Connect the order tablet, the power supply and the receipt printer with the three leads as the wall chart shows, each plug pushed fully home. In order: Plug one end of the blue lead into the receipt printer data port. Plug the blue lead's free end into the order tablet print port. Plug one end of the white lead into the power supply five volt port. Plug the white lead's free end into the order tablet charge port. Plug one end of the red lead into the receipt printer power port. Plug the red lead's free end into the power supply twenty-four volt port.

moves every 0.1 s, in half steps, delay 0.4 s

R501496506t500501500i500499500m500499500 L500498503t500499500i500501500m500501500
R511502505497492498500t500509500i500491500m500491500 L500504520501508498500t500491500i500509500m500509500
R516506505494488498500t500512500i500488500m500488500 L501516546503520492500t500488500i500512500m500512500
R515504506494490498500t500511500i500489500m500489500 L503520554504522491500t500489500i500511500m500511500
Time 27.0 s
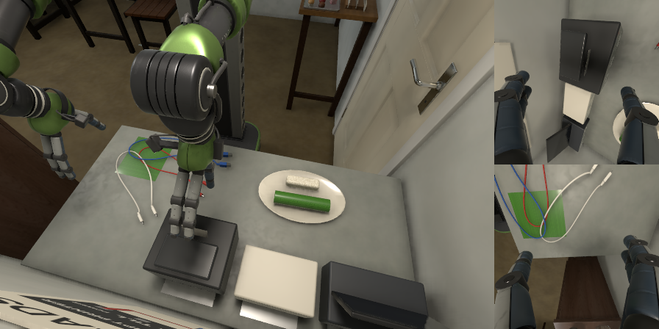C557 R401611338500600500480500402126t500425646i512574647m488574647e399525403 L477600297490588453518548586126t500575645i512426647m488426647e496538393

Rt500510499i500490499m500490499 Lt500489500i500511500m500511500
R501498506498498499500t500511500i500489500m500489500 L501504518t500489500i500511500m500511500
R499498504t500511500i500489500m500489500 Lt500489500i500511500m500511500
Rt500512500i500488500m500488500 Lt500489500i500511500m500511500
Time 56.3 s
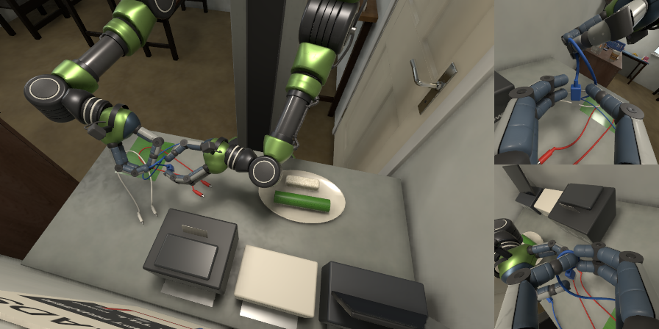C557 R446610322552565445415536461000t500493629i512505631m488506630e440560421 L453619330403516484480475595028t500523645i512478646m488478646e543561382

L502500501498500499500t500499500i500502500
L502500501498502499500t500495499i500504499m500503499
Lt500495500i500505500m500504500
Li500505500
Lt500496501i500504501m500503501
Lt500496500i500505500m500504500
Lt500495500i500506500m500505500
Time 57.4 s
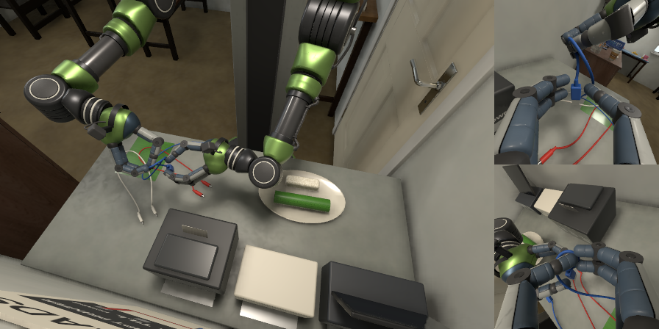C557 R446610322552565445415536461000t500493629i512505631m488506630e440560421 L453620330403517485481476595018t500518645i512484647m488481646e543561382

Lt500496498i500504498m500503499
Lt500492497i500507497m500506498
Lt500489496i500509496m500508497
hold
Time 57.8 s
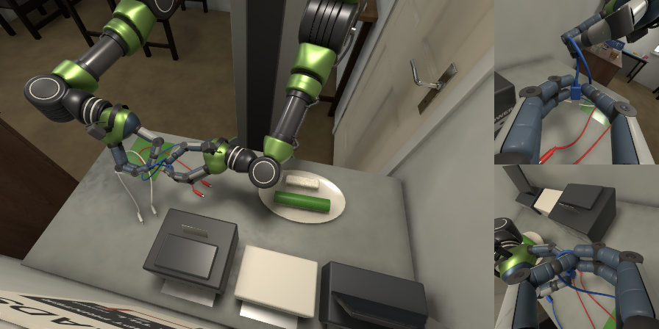C557 R446610322552565445415536461000t500493629i512505631m488506630e440560421 L453620330403517485481476595010t500514646i512489647m488485647e543561382

hold
Lt500492497i500506497m500506498
Lt500500499i500498499m500500499
Lt500509500i500490500m500493500
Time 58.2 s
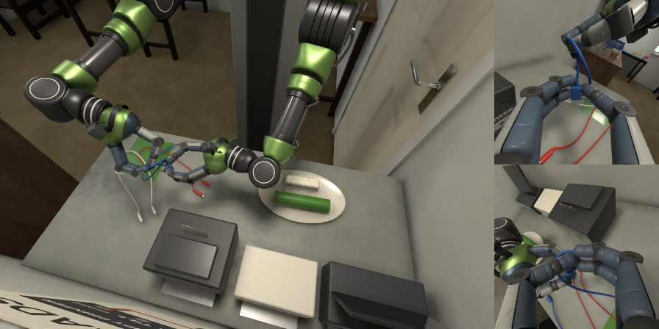C557 R446610322552565445415536461000t500493629i512505631m488506630e440560421 L453620330403517485481476595008t500513645i512489647m488486647e543561382

Lt500512500i500487500m500491500
Lt500512500i500488500m500491500
Lt500506500i500494500m500495500
hold
hold
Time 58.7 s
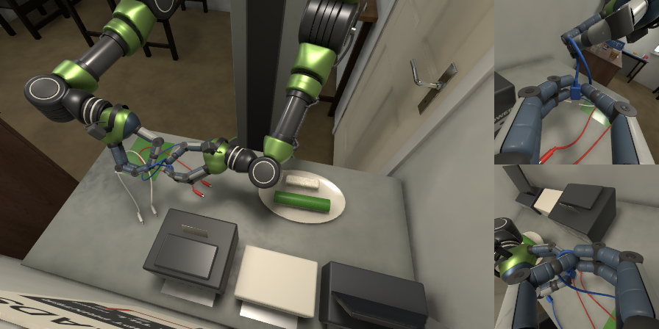C557 R446610322552565445415536461000t500493629i512505631m488506630e440560421 L453620330403517485481476595012t500515645i512487646m488484646e543561382

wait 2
L502500501t500499500i500501500m500501500
L500502503t500495499i500504499m500504499
Lt500495500i500505500m500505500
Li500505500m500505500
Lt500497500i500504500m500504500
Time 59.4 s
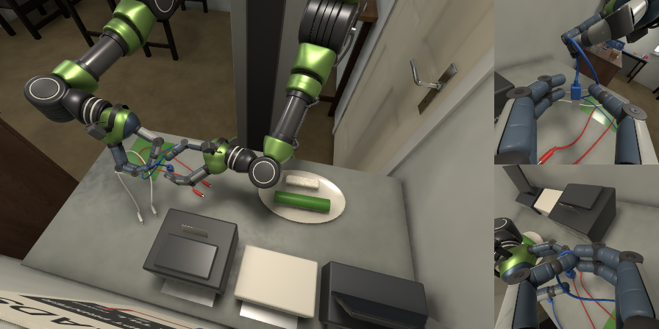C557 R446610322552565445415536461000t500493629i512505631m488506630e440560421 L453620330403517485481476595032t500525645i512476647m488476647e543561382

Lt500496500i500505500m500505500
Lt500496500i500505500m500505500
Lt500496500i500504500m500504500
Lt500496500i500505500m500505500
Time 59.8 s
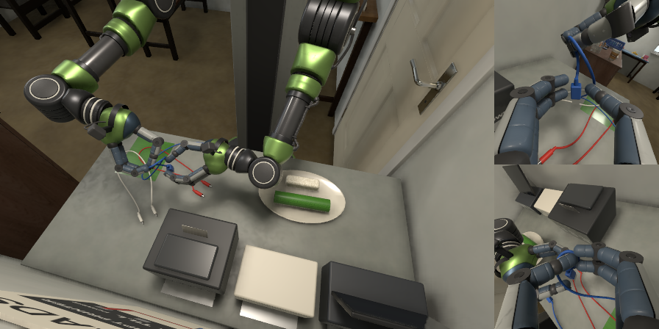C557 R446610322552565445415536461000t500493629i512505631m488506630e440560421 L453620331403517485481476595022t500521645i512481646m488481646e543561382

Lt500496500i500505500m500505500
Lt500501500i500505500m500502500
Lt500499500i500501500
Lt500495499i500503499m500504499
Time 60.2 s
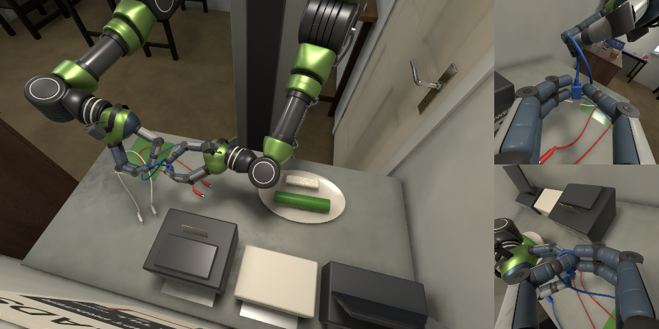C557 R446610322552565445415536461000t500493629i512505631m488506630e440560421 L453620331403517485481476595013t500516645i512486646m488486646e543561382

Lt500491497i500505498m500506498
Lt500490496i500507497m500508497
hold
hold
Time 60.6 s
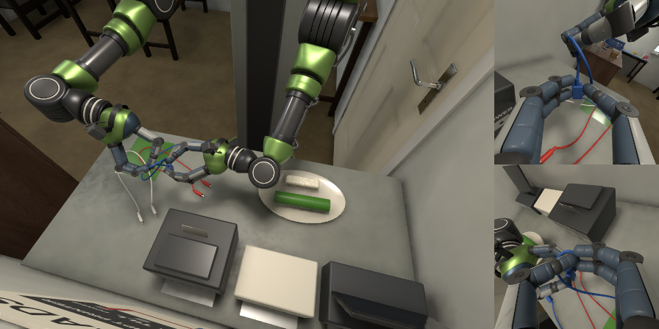C557 R446610322552565445415536461000t500493629i512505631m488506630e440560421 L453620331403517485481476595011t500516646i512489647m488487647e543561382

Rt500504497i500497498m500497498
Rt500498499i500503499m500502499
Rt500491500i500510500m500509500
Rt500489501i500512500m500511501
Rt500490501i500510501m500510501
Rt500495500i500505500m500505500
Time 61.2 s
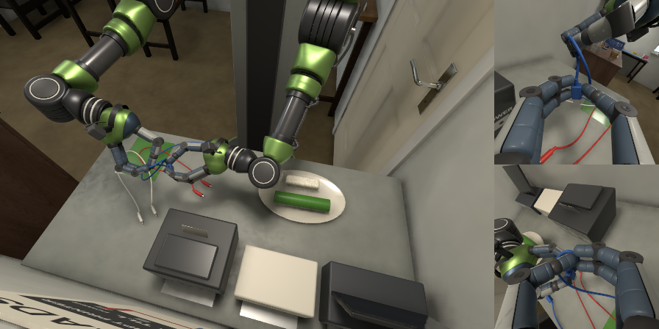C557 R446610322552565445415536461000t500493629i512505631m488506630e440560421 L453620331403517485481476595008t500514645i512489647m488488647e543561382

Rt500499500
hold
hold
hold
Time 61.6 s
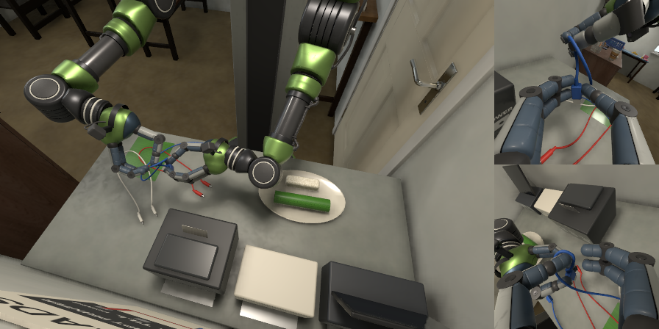C557 R446610322552565445415536461015t500483630i512515631m488515631e440560421 L453620331403517485481476595008t500514645i512489647m488488647e543561382

R493490510 L507500498494506498500
R481474523499498502500 L518504493486516492500
R472464532493494510500t500492500i500508500m500508500 L531506485475526487500
R472464534486488519500t500486500i500514500m500514500 L539510481467536481500
R486478537478480531500 L544510477460544476500
R501498540472474539500 L545512476460548473500
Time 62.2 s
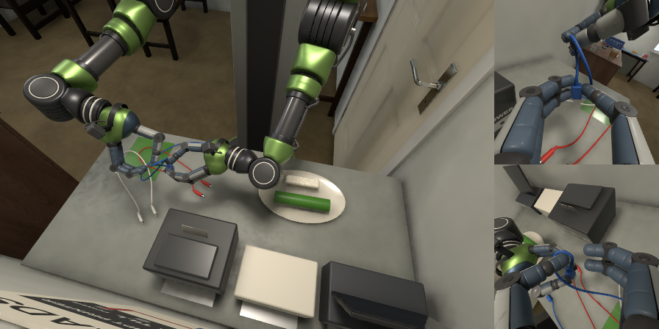C557 R444608323553565445415535461018t500482630i512517631m488517630e440560422 L454620330402518487484479596008t500514645i512489647m488488647e543560380

R514514545467468545500 L545512476458548472500
R520524544464464546500 L544510477457548471500
R524526542464460546500 L543510479457550471500
R523526539465458544500 L540508479457550471500
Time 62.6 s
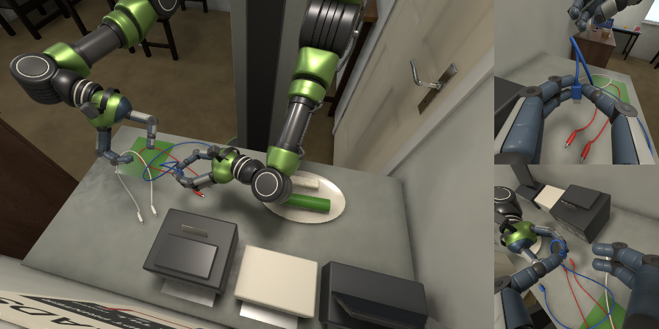C557 R441604328549566443415521452042t500470630i512529631m488529631e441561425 L460622327404527502502498600008t500514645i512489647m488488647e542559375

R521526535465456541500 L537510480457550471500
R520526534466454540500 L536510482456550473500
R519526531467452538500 L534510480456550473500
R519524531469450539500 L535508483456550473500
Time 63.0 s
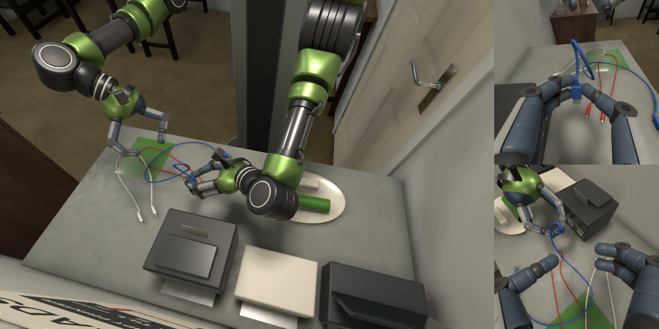C557 R444608335544566439426487434046t500468630i512531631m488531631e446562433 L468625324413544520531519593008t500514645i512489647m488488647e540557368

R519524529470448538500 L535510483456548473500
R518524530471446536500 L533510485456548473500
R517522527472446534500 L533512485457548471500
R517522527472446534500 L533512485457548471500
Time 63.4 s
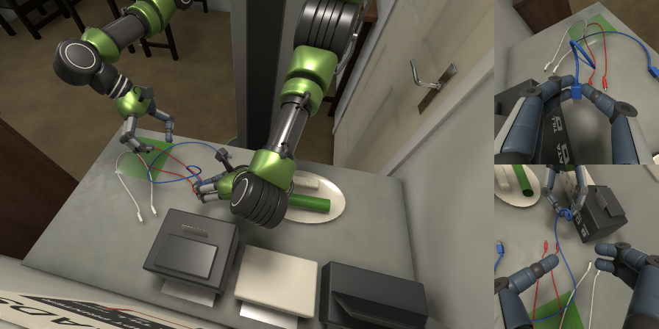C557 R448613341546563438457455422046t500468630i512531631m488531631e450562441 L475628320431566530563535569008t500514645i512489647m488488647e537555365

R517522525474444533500 L535512483457548474500
R517520525474444533500 L536514484457548474500
R517520525476442532500 L536516484456550473500
R517520525476442532500 L535520486456550473500
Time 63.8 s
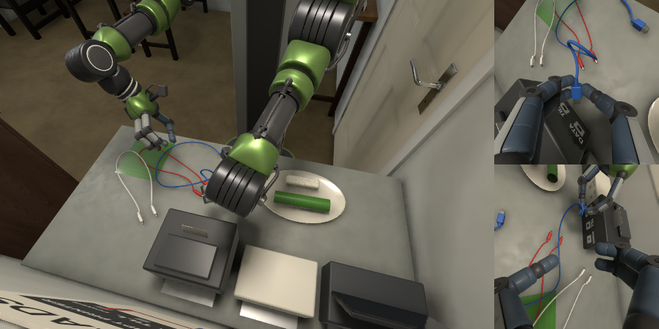C557 R450617345551563442489438422046t500468630i512531631m488531631e451562444 L480630318449581528583537542008t500514645i512489647m488488647e535556367

R517520525479442532500 L528526486456548473500
R518520523479442532500 L515536489457548474500
R518520523482440531500 L505540489460544476500
R516520522482440531500 L500540493465538480500
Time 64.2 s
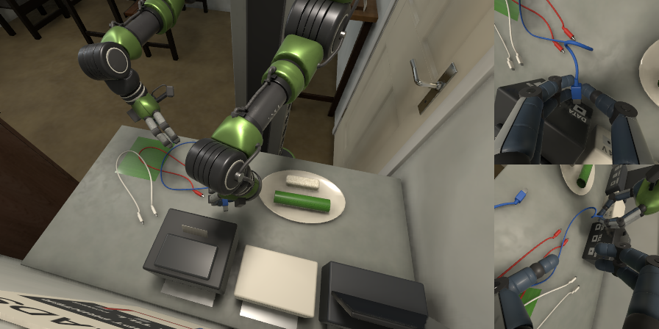C557 R453621349557565451526428435046t500468630i512531631m488531631e452562447 L487633314470594518595530507008t500514645i512489647m488488647e535557372

R516520522484440533500 L498538493472528484500
R516520522485440531500 L498538496483518490500
R519518521486440532500 L498532496491510496500
R519518521486440532500 L500520497
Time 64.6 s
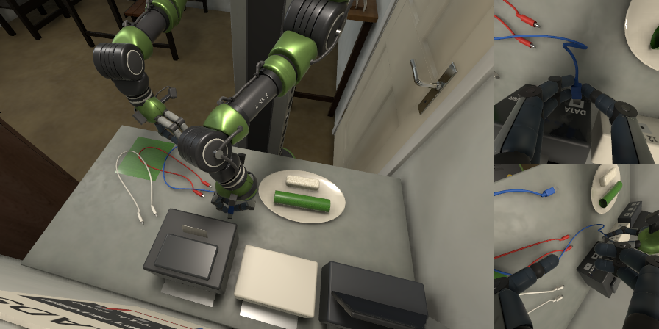C557 R456625354560572465562431463046t500468630i512531631m488531631e452562451 L490640311488599499596511472008t500514645i512489647m488488647e535559379

R521520523488440533500
R520520524488440533500
R520520524488440533500
R520520524490440535500
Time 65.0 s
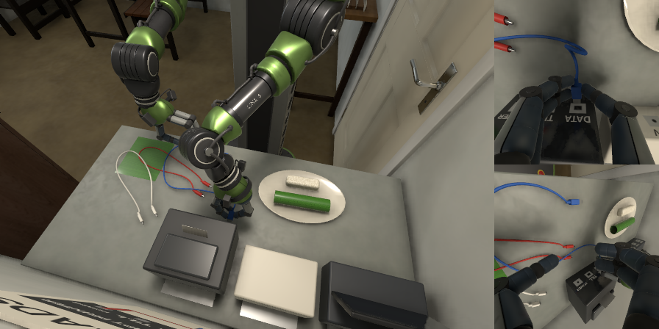C557 R459628357556580478580441490046t500468630i512531631m488531631e452562452 L489645310492599492593504464008t500514645i512489647m488488647e534559379

R521522525490440535500
R522522524491440536500 L502498501
R524522525491440536500
R523522526493442537500
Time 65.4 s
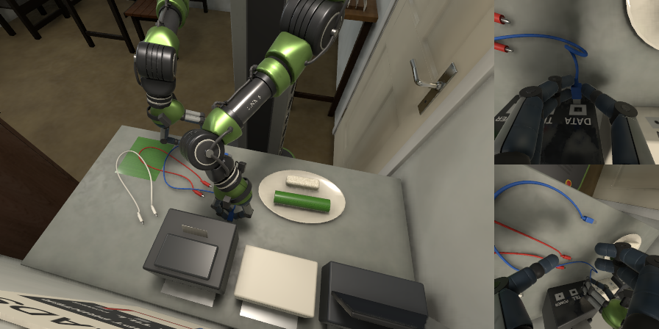C557 R462632361545589491588458524046t500468630i512531631m488531631e450561456 L489646310492599491593504464008t500514645i512489647m488488647e534559379

R524524528493444537500
R523524526494446535500
R521522525495452531500
R519518521496462526500
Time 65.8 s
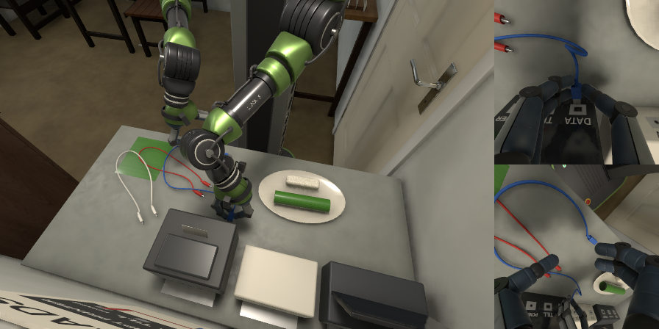C557 R465636365527596499580478556046t500468630i512531631m488531631e447561458 L489646310492599491593504464008t500514645i512489647m488488647e534559379

R513512517496472519500
hold
R504502505
hold
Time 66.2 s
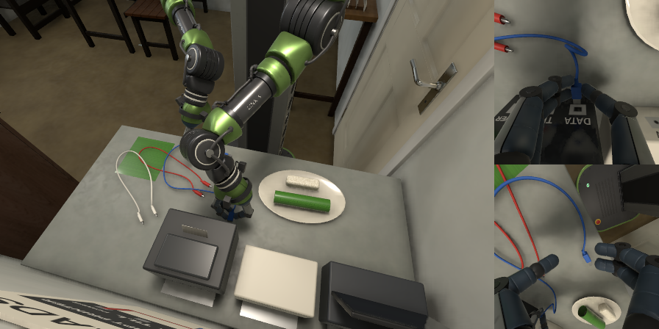C557 R468641370505600501560497580046t500468630i512531631m488531631e442560459 L489646310492599491593504464008t500514645i512489647m488488647e534559379

hold
hold
L501494496498500499500t500490496i500508497m500509496
L500490493496500499500
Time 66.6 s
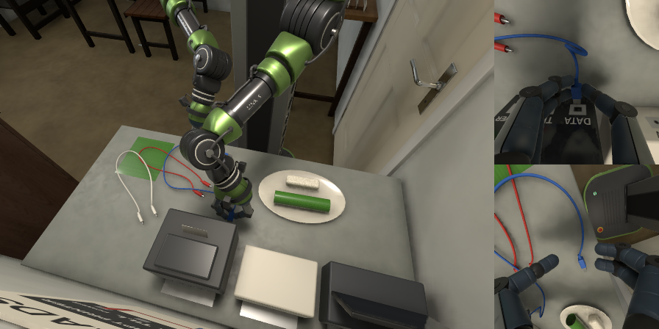C557 R469642371500600500554500584046t500468630i512531631m488531631e441560459 L489646310492599491593504464008t500514645i512489647m488488647e534559379

L500490490
L500494490494500501500
L500500490
L499502492
L498504493
L499504494
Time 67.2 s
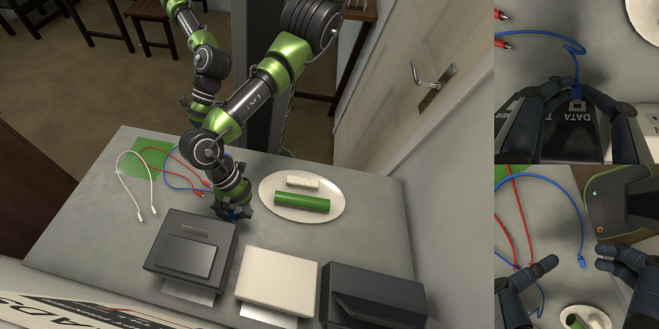C557 R469642371500600500554500584046t500468630i512531631m488531631e441560459 L489645309492599490593503464008t500514645i512489646m488488647e533559379

L501504496
L501502496
L498500496
L498498496
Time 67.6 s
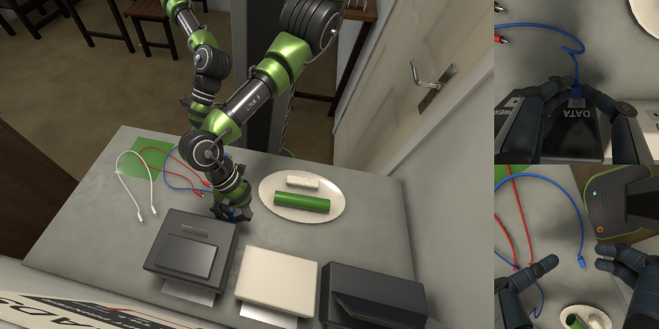C557 R469642371500600500554500584046t500468630i512531631m488531631e441560459 L489645307492599488593503464008t500514645i512489646m488488647e533558378

hold
hold
L501498498
hold
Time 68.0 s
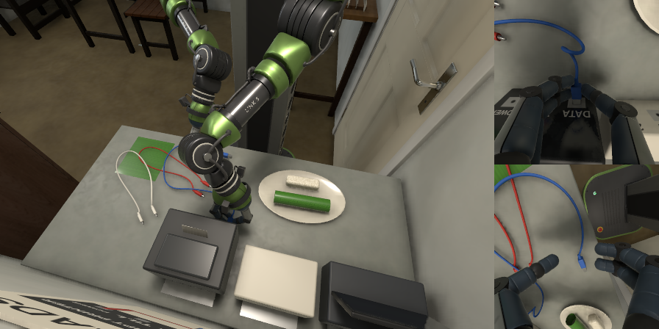C557 R469642371500600500554500584046t500468630i512531631m488531631e441560459 L489646306492599488593503464008t500514645i512489647m488488647e532558377

hold
hold
L500498497500502500500
L499498494501502498500t500486494i500511495m500513495
L499496492501504498500t500485493i500512495
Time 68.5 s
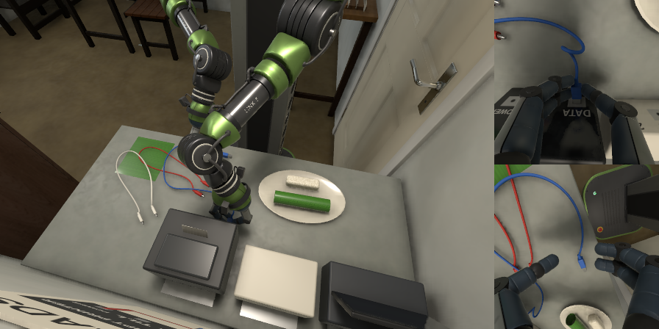C557 R469642371500600500554500584046t500468630i512531631m488531631e441560459 L489646306492599489593503464008t500514645i512489646m488488647e532558377

L498496489501504498500
L498496489501506498500
L497498488
L496498485500504500500
L496496482500504500500
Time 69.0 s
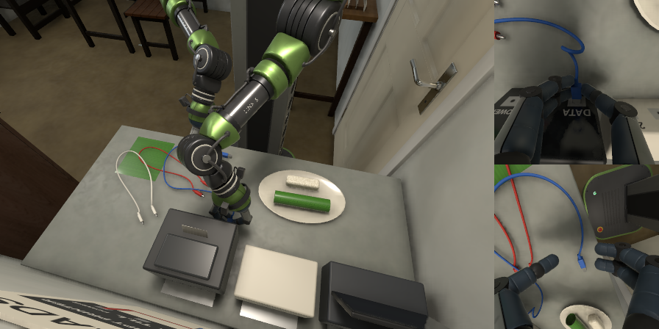C557 R469642371500600500554500584046t500468630i512531631m488531631e441560459 L489646305493599489593503463008t500513645i512489646m488488647e531558376

L493496480
L494496478499504502500
hold
L495496486497502500500
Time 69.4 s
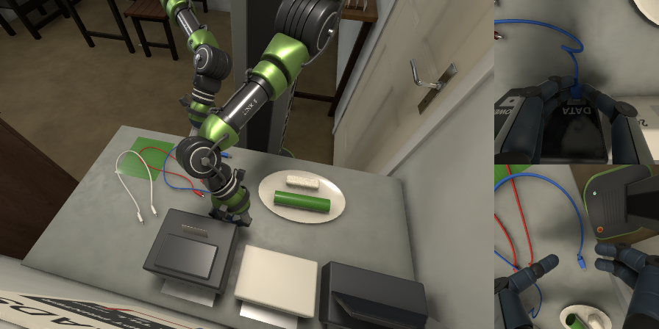C557 R469642371500600500554500584046t500468630i512531631m488531631e441560459 L489646304493599491592502460007t500513644i512489646m488488647e530557375

L498496493
L499496502
hold
hold
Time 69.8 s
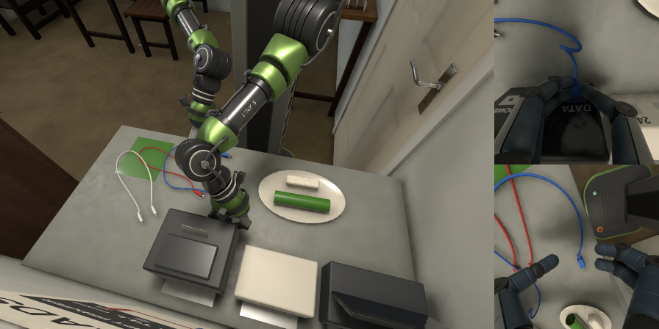C557 R469642371500600500554500584046t500468630i512531631m488531631e441560459 L488646303493599492591503459007t500513644i512489647m488488647e530556373

hold
hold
R501520508500502500500t500504500i500496500m500496500 Lt500486494
R502540514500506500500t500512500i500488500m500488500 Lt500491496i500507496m500508496
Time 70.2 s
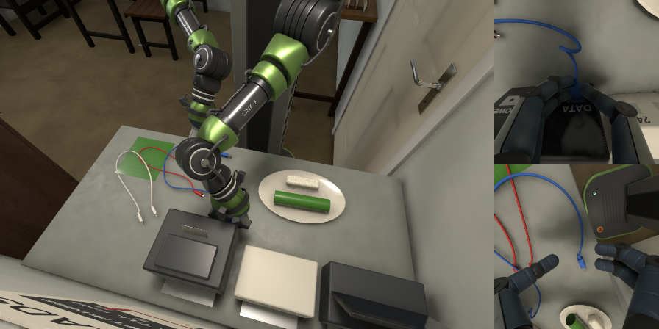C557 R469642371500600500554500584046t500468630i512531631m488531631e441560459 L488646303493599491591502458007t500513644i512489647m488488647e530557374

R501560518500508500500t500512500i500488500m500488500 Lt500502500i500497499m500498499
R501564518500508500500t500511500i500488500m500488500 L500494500t500509501i500490500m500491500
R502558514500506500500t500503499i500498499m500498499 L501478506t500510501i500489500m500490500
R503546510t500503500i500497500m500497500 L505460514t500509501i500491500
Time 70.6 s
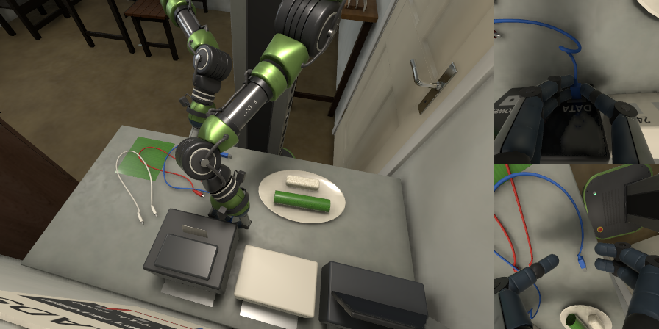C557 R469642371500600500554500584045t500469630i512530631m488530631e441560459 L488646303493599491591502458007t500513644i512489647m488488647e530557374

R502534504t500502499i500499499 L507448518t500504500i500496500m500496500
R500524503t500504498i500497499m500497499 L509442519t500501500m500499500
R500514503t500501500i500499500m500499500 L509440519i500501500
Rt500502499i500498499m500499499 L509444519
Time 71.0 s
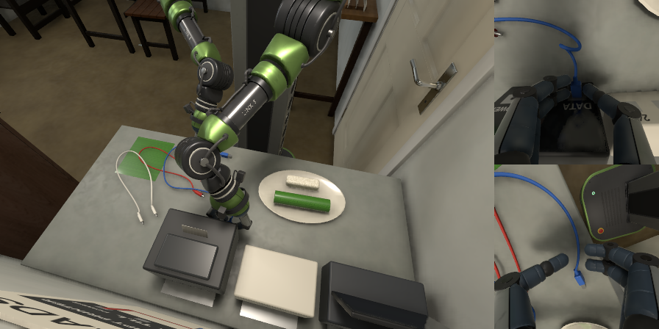C557 R469653374500600500558500581019t500481630i512518631m488518631e441561457 L488645303493599491591502458021t500520645i512481646m488481646e531557375

Rt500499501i500500501m500500501 L506462512
Rt500502500i500499500m500498500 L502480507
Rt500503499i500498499m500497499
Rt500499501i500499500m500499500
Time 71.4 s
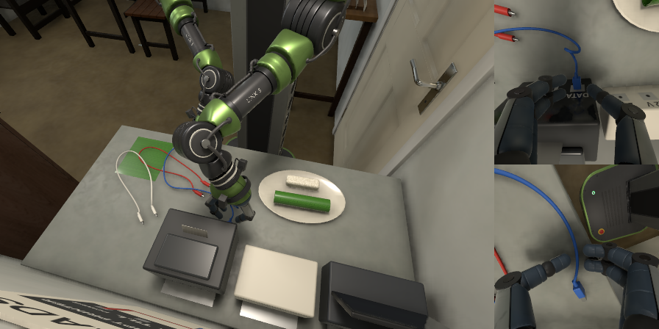C557 R469658375500600500558500581015t500484628i512516630m488516630e442561455 L489634306493599490591502458029t500524645i512478646m488478646e536559381

Rt500497502
Rm500501501
Rt500503502i500496501m500496501
hold
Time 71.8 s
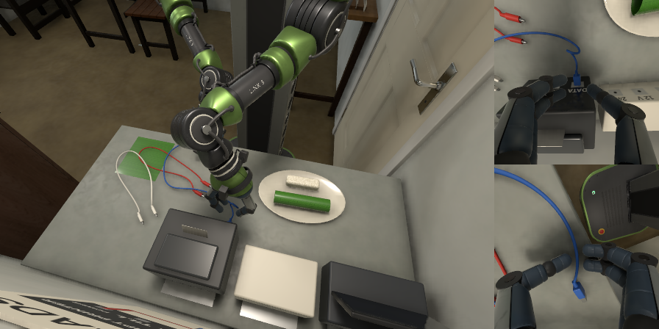C557 R469658374500600500558500581012t500486628i512515630m488514630e442561455 L490631307493599491591502458028t500523645i512478646m488478646e536560382

Rt500504501i500495500m500495500
Rt500505501i500495500m500494500
Ri500495500m500495500
Rt500504501i500495500m500495500
Rt500505500i500495499m500494499
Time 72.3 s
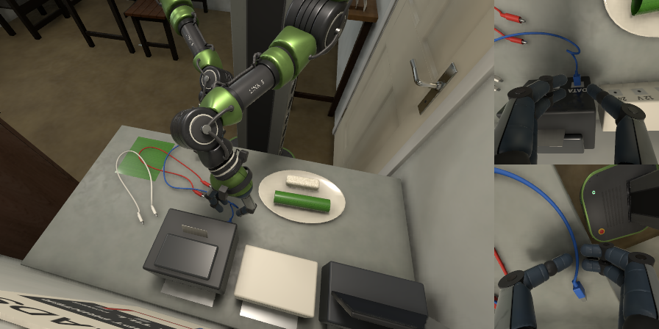C557 R469658374500600500558500581008t500487629i512513631m488512631e442561455 L490631307493599491591502458028t500523645i512478646m488478646e536560382

R500502503t500505500i500494499m500494499
Rt500500499i500494499m500496498
R500502503i500494499m500498498
Rt500503498i500498498m500496498
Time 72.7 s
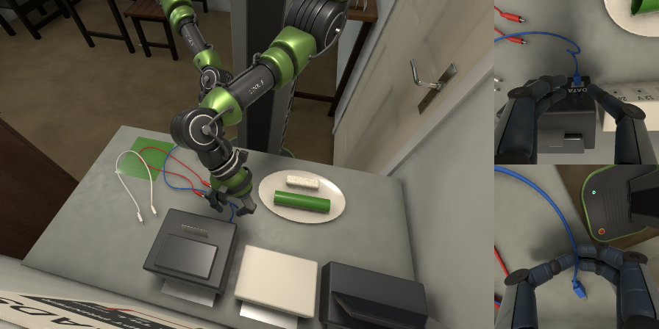C557 R469657374500600500558500581000t500491630i512508631m488508632e442561455 L490631307493599491591502458028t500523645i512478646m488478646e536560382

R500500503t500506497i500497497m500495497
R500498503t500509496i500496497m500494497
R500496503
R500492503
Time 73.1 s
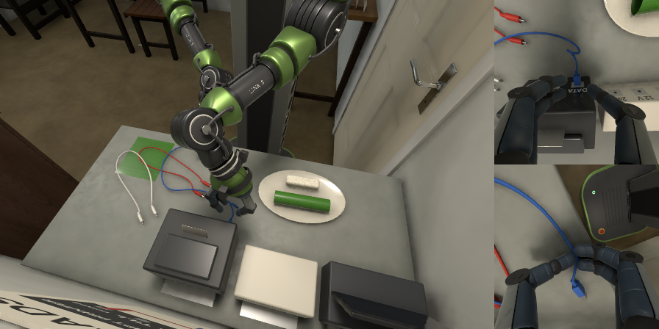C557 R469657374500600500558500581000t500491630i512505632m488506632e442561455 L490631307493599491591502458028t500523645i512478646m488478646e536560382

R502488501
R502482501
R502478501
R500470503500502500500
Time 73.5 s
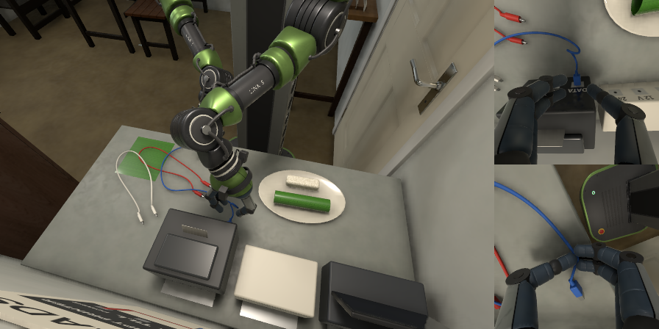C557 R469657374500600500558500581000t500492630i512505631m488506632e442561455 L490631307493599491591502458028t500523645i512478646m488478646e536560382

R499462502500506497500
R499458502499514492500
R499462502499526484500
R499468502499536477500
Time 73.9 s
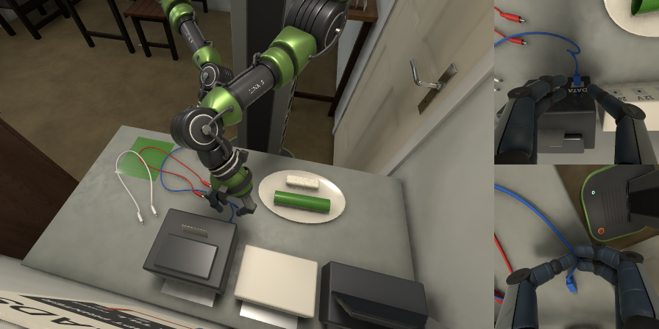C557 R469655374500600500558500581000t500492630i512505631m488506631e441561456 L490631307493599491591502458028t500523645i512478646m488478646e536560382

R497472500500544473500
R496474499498548472500
R491476499498550472500
R487478498498552472500
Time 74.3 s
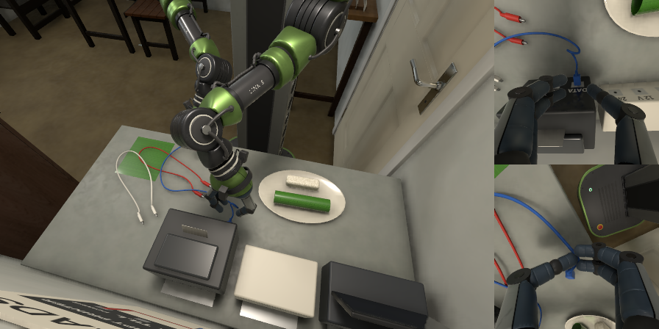C557 R469648375506600499566496575000t500493630i512505631m488506631e440560460 L490631307493599491591502458028t500523645i512478646m488478646e536560382

R485478497498552472500
R484480495498552472500
R484482495500552473500
R484482495500552473500
